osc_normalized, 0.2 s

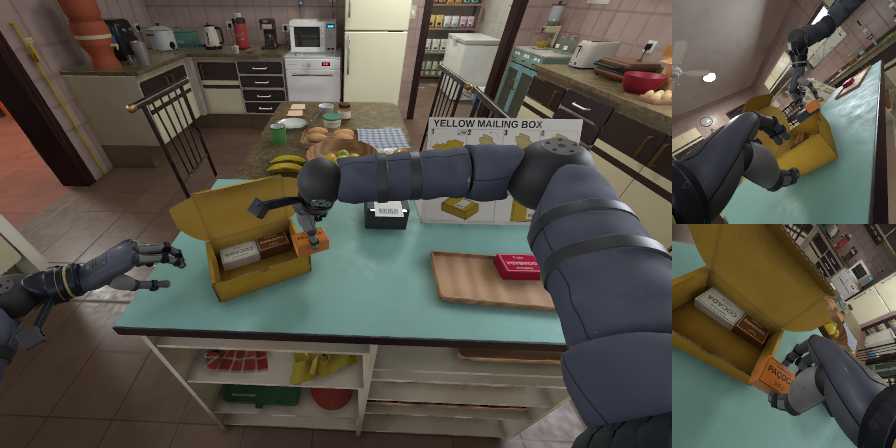R 588 -120 114, -1 -9 -100, 100 6 -2, 27, tips 15 17 124, 15 74 125, 6 45 62, -10 43 56, -22 42 51. L 595 176 91, 19 -68 -70, -15 69 -71, 45, tips 15 -17 125, 24 -77 125, 6 -77 126, -10 -41 66, -21 -39 60. Base. Head -19 40. Camera 131 -27 535, 73 -25 -64, -32 -95 0

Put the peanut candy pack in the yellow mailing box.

[0.135, 0.258, 0.010, 0.012, 0.006, 0.063, 0.74, 0.000, 0.000, 0.000, 0.000, 0.000, 0.000, 0.000, 0.000, 0.000, 0.000, 0.000, 0.000, 0.000, 0.000, 0.000, 0.000, 0.000, 0.000, 0.000, 0.000, 0.000, 0.07, 0.000, 0.000, 0.000, 0.000, 0.000, 0.000, 0.000, 0.000, 0.000, 0.000, 0.000, 0.000, 0.000, 0.000, 0.000, 0.000, 0.000, 0.000, 0.000, 0.000]
